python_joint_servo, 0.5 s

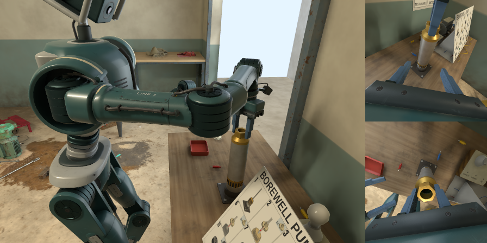R joints 91 21 -86 83 -90 94 -154, 507 -69 263, 0 0 -100, 58 -81 0, 41. L joints 16 22 -24 125 -132 72 -14, 437 33 223, 45 -71 -55, -84 -54 0, 75. Torso joints 450. Base. Camera 268 -746 633, 6 90 -44, 100 -6 1
right.servo_j([1.580, 0.372, -1.502, 1.446, -1.573, 1.639, -2.686])
right.gripper.move(0.041)
left.servo_j([0.278, 0.375, -0.422, 2.186, -2.312, 1.258, -0.241])
left.gripper.move(0.075)
torso.move(0.450)
base.move(0.000, 0.000, 0.000)

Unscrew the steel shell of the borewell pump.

right.servo_j([1.580, 0.369, -1.501, 1.442, -1.569, 1.644, -2.512])
right.gripper.move(0.055)
